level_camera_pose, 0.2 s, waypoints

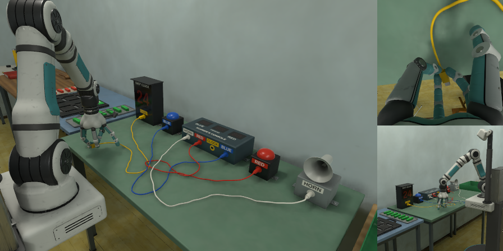R -402 534 983, 0 100 0, -31 0 -95, 12, tips 0 -8 139, 89 -29 145, 15 11 143, -14 9 142, -89 -29 145. Base. Camera 582, 1 41 91, 100 -2 0
R399634496500600500469500405012t500500500i500500500m500500500r500500500l500500500 B500500500

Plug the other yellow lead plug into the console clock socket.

R399631496500600500469500405000t500504497m488493494r511495495
